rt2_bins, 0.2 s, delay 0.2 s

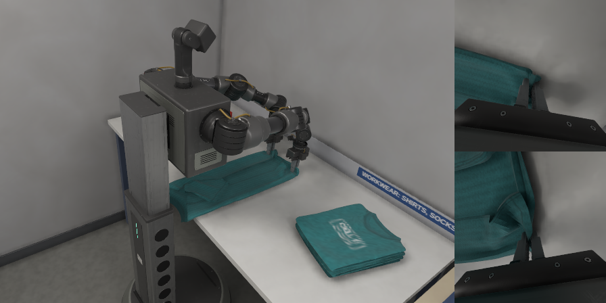R 621 -94 16, -8 0 -100, 100 -1 -8, 6. L 627 90 16, -6 0 -100, 100 0 -6, 8. Base. Camera -577 -1069 1046, 52 66 -53, 80 -59 6

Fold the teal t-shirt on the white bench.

0 127 128 131 128 125 128 239 127 128 132 130 125 128 238 128 128 128
